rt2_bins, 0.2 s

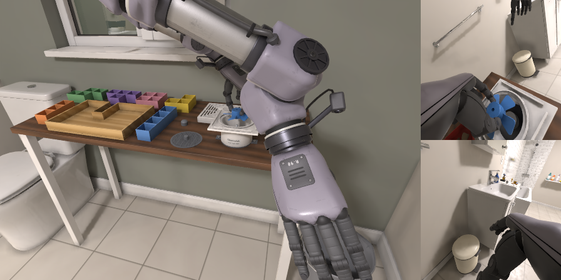R 606 -69 133, 41 15 -90, 35 -94 0, 96, tips 15 -12 123, 26 105 124, 5 106 125, -16 106 122, -40 102 103. L 304 332 114, 0 0 -100, -98 18 0, 16, tips 15 -24 124, 22 -66 126, 5 -45 63, -12 -43 56, -28 -41 51. Base. Camera 553 -344 427, -40 76 -51, 90 44 -3

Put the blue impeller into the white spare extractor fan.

0 128 128 128 128 128 128 0 128 128 128 128 128 128 128 128 128 128 128 128 128 128 128 128 128 122 126 128 128 252 128 133 131 128 123 130 128 128 128 128 128 128 128 128 128 128 128 128
